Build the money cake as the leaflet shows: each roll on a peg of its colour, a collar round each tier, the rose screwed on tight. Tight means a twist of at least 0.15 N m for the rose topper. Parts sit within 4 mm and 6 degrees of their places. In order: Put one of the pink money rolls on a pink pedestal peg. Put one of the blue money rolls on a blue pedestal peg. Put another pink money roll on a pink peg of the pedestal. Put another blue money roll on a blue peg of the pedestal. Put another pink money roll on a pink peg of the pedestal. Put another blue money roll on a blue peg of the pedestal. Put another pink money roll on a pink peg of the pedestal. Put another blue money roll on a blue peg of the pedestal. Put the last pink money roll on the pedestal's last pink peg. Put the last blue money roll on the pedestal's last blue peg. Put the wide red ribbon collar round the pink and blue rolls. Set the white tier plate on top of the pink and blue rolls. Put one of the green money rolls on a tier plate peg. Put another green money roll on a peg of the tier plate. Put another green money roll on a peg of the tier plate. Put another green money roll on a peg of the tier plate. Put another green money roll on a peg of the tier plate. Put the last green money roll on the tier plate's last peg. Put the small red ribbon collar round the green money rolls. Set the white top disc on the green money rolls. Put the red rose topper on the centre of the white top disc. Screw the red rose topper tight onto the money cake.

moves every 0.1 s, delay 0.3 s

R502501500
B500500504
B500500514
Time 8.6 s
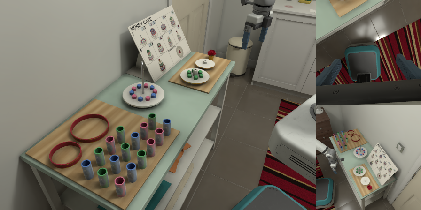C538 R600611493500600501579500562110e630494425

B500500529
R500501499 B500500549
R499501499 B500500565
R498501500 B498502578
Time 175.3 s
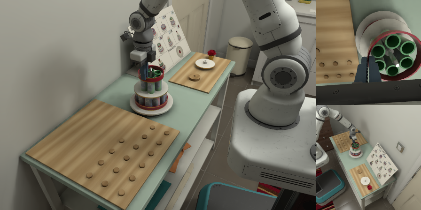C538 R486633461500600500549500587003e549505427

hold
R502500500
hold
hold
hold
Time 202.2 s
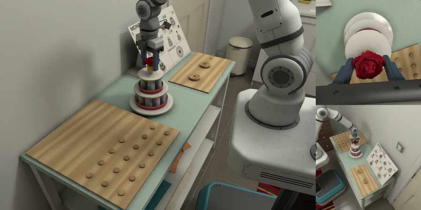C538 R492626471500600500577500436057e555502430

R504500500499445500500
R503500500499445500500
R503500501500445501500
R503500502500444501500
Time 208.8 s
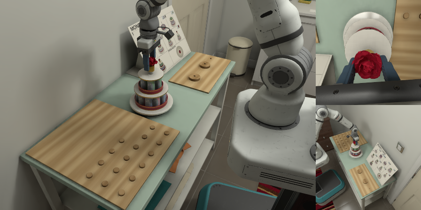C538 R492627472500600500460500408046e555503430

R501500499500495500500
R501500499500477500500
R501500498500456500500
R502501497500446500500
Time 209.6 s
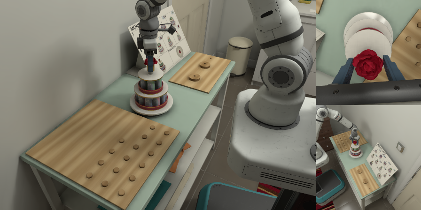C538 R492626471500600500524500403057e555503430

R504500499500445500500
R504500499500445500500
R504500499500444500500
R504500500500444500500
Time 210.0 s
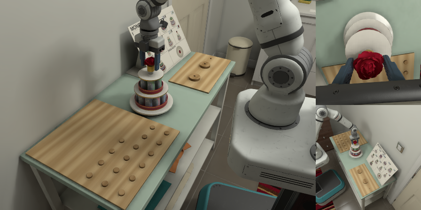C538 R492626471500600500588500453057e555502430

R503500500499445500500
R503500501499445500500
R503500501500444501500
R503500502500444501500
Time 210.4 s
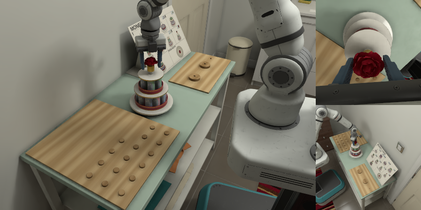C538 R493626471500600500594500534057e555502429

R503500502500445500500
R502500502500445500500
R502500502500444500500
R501500502500444500500
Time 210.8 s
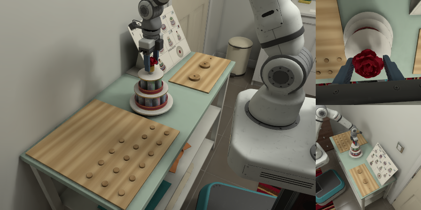C538 R494626471500600500539500592057e556502430

R501500502500445500500
R500500501500445501500
R500500501500444501500
R500500501500444500500
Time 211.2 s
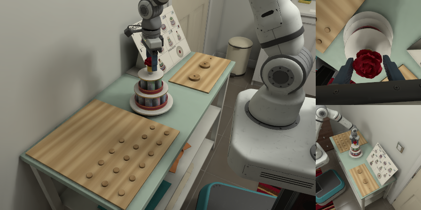C538 R494626472500600500458500591057e556502430

R499501501500445500500
R499501500500445500500
R500500500500444501500
R500500499500444501500
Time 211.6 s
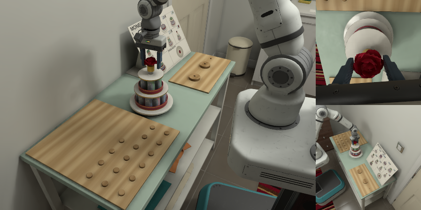C538 R493626473500600500404500529057e555502431

R500500499500448500500
R500500499500468500500
R501500500500489500500
hold
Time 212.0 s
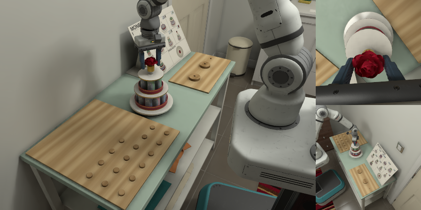C538 R492626473500600500414500449057e555503431

hold
R501500500500500500486
hold
hold
hold
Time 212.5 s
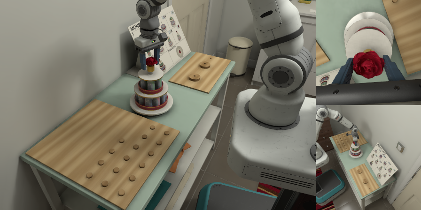C538 R492626473500600500425500434057e555503431

hold
hold
R502500500500504501500
R503500500500523500500
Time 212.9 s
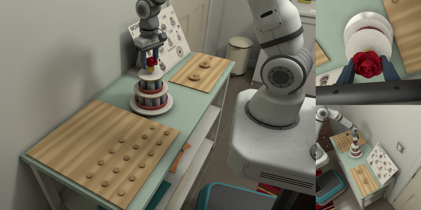C538 R492626473500600500425500434047e555503431

R504500501500544500500
R504500500500554500500
R504500500500555500500
R504500499500555500500
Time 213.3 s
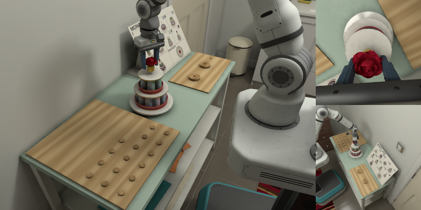C538 R492626473500600500412500453047e555503431

R504500499500555500500
R503500499500556500500
R503500498500556500500
R502500498500555500500
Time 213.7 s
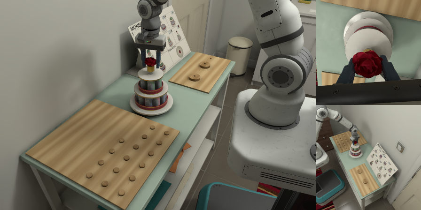C538 R493626473500600500406500534047e555502431

R502500498500555500500
R501500498500556500500
R501500498500556500500
R500500499500555500500
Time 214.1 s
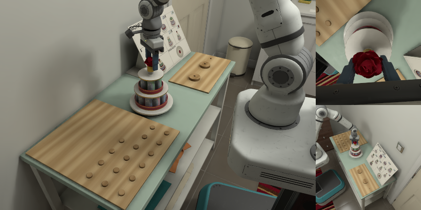C538 R494626472500600500462500592047e556502430

R500500499500555500500
R499500499500556500500
R499500500500556500500
R499500500500555500500
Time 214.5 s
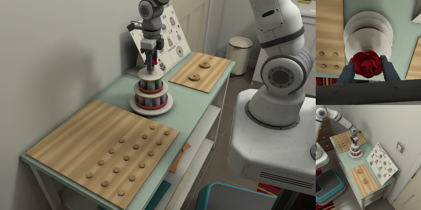C538 R494626471500600500543500590047e556502430

R499500501500555500500
R499500502500556500500
R499500502500556500500
R500500502500556500500
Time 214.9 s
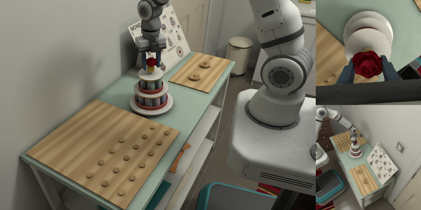C538 R493626470500600500596500529047e556502429

R500499503500555500500
R500499503500555499500
R501499503500556499500
R501499503500556500500
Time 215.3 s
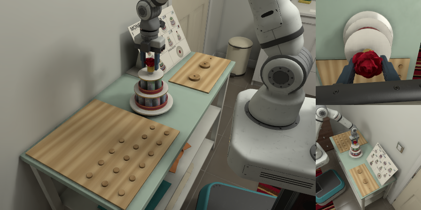C538 R492626470499600500586500448047e555502430

R502499503500555500500
R502499503500555500500
R503499503500552500500
R503499502500533500500
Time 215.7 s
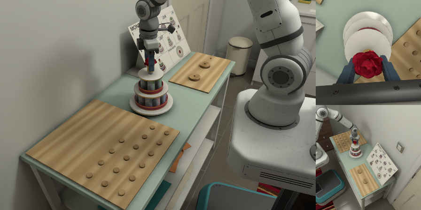C538 R491627471500600500519500402047e555503430

hold
hold
R502499501500500500500
hold
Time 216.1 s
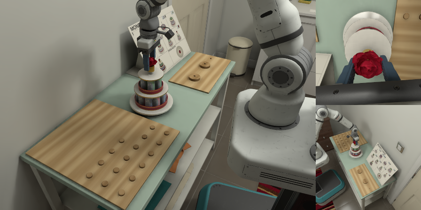C538 R492627472499600500461500408047e555503430

hold
R502499500500499500515
R502499500500499500510
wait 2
R502500500500496500500
R501500499500477500500
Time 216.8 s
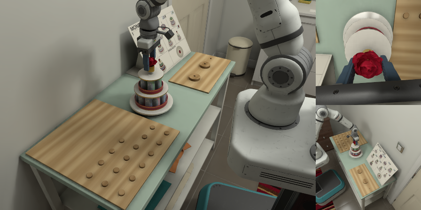C538 R492626472499600500460500408051e555503430

R501500498500456500500
R501501498500447500500
R502501498500445500500
R503500498500445500500
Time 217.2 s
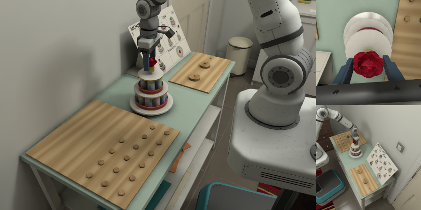C538 R492626472500600500474500403056e555503430

R503500498500445501500
R503500498499445501500
R503500499499445500500
R503500499500445500500
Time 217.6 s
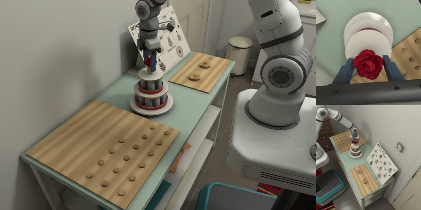C538 R492626471500600500552500415056e555502430

R504500499500445500500
R504500500500445500500
R504500501500445500500
R503500501500445500500
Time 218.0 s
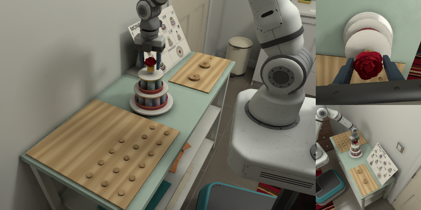C538 R492626471500600500598500480056e555502430

R503500501500445500500
R503500501499445500500
R503500502499449500500
R502500501500468501500
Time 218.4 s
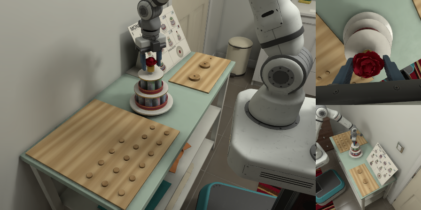C538 R493626471500600500581500559056e556502430

R502500500500488501500
hold
hold
R501500500500500500486
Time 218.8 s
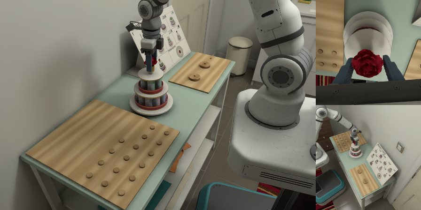C538 R494626472500600500525500597056e556502430

hold
hold
hold
hold
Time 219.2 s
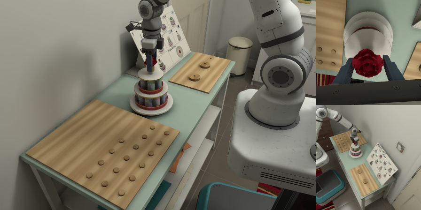C538 R494626472500600500523500597056e556502430

hold
R502500501500504500500
R501500500500523500500
R501500499500544500500
R500500499500554500500
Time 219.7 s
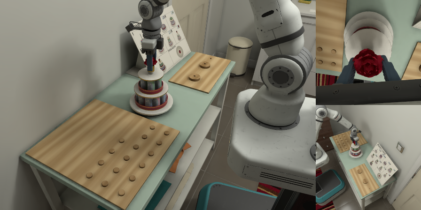C538 R494626471500600500523500597047e556502430

R500500499500556500500
R500500500500555499500
R500500500500555499500
R500500501501555500500
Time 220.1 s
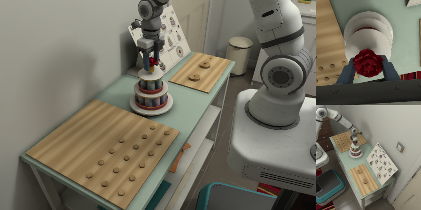C538 R493626471499600500570501572047e556502430

R499500501501555500500
R500500501500555499500
R500500502500555500500
R500500502500555500500
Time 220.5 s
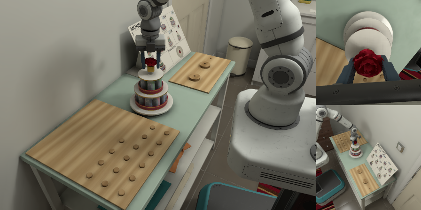C538 R493626470499600500600501497047e555502429

R500500502500556500500
R501500503500556500500
R501500503500556500500
R500500503500556500500
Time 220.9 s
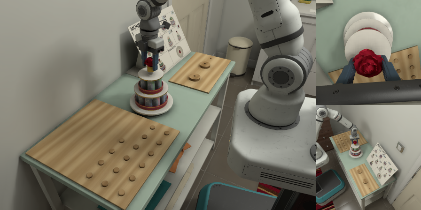C538 R492626471500600500566501425047e555502430

R500500503500552500500
R501500502500533500500
R501500502500513500500
hold
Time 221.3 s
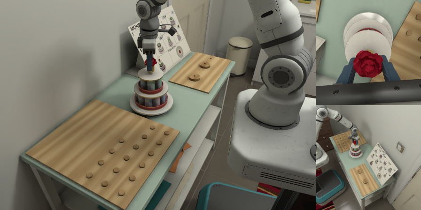C538 R492626472500600500489500401047e555503430

R501500501
hold
R501500501500500500515
hold
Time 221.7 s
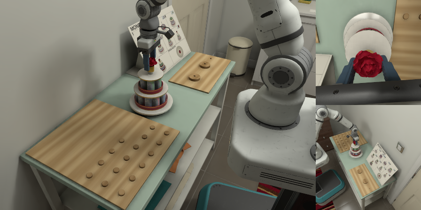C538 R492626472500600500460500408047e555503430

hold
hold
R502498500
R502486500
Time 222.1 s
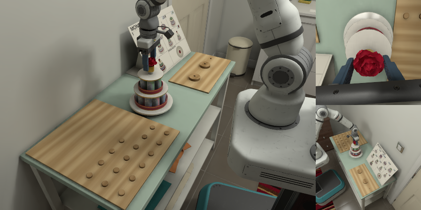C538 R492626472500600500460500408061e555503430

R502472500
R502462499
R502459500
R501464500
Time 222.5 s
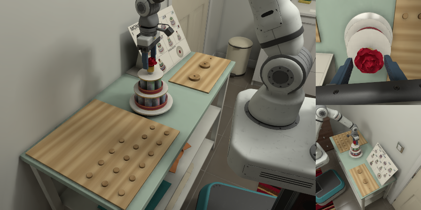C538 R492622472500600500460500408062e556502430

R501473500
R501485500
hold
hold
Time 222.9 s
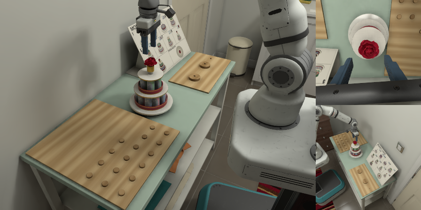C538 R492606472500600500460500408062e563497424

hold
hold
hold
hold
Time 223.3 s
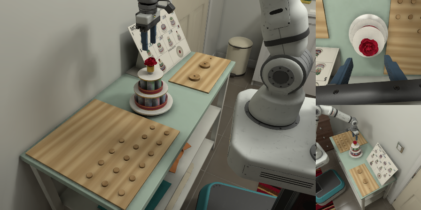C538 R492604472500600500460500408062e564496423

hold
hold
hold
hold
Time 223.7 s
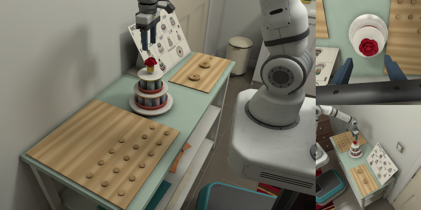C538 R492604472500600500460500408062e564496423

hold
hold
hold
hold
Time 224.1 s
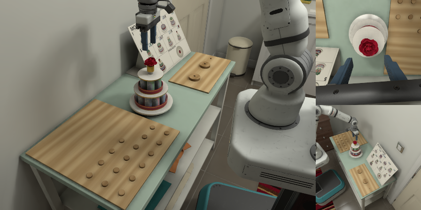C538 R492604472500600500460500408062e564496423

done
